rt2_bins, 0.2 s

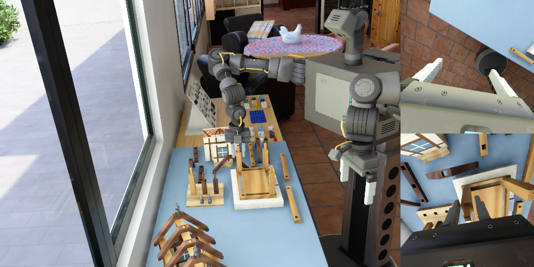R 406 -294 129, 0 0 -100, -88 47 0, 34. L 441 400 336, 0 0 -100, -26 -97 0, 110. Base. Camera 1198 1054 978, -38 -82 -42, -89 45 -10

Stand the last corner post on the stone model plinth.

0 128 128 137 128 128 128 176 128 128 128 128 128 128 0 128 128 128
